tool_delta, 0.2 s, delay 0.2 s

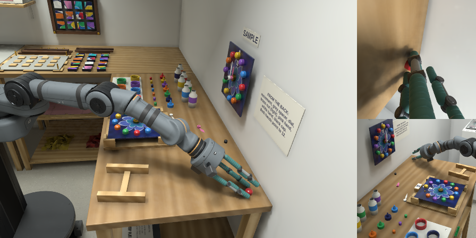R 259 577 548, 83 52 -23, 48 -43 76, 38. Camera 591, 3 52 85, 100 -6 0

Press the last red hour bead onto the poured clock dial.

R500500501500500500489
